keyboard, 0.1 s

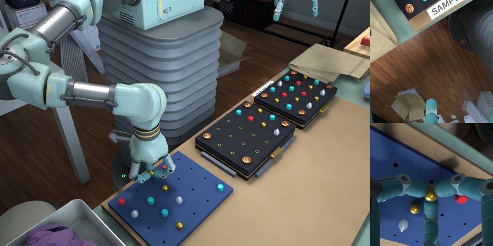R -84 609 510, 0 100 0, 69 0 73, 11, tips 0 -14 132, 11 6 132, -12 6 132. L 353 356 1014, 0 100 0, -70 0 -72, 142, tips 0 82 147, 71 -41 147, -71 -41 147. Base. Camera 661, 0 64 76, 100 -1 0

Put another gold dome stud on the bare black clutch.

R> d14 r11 w5 x11
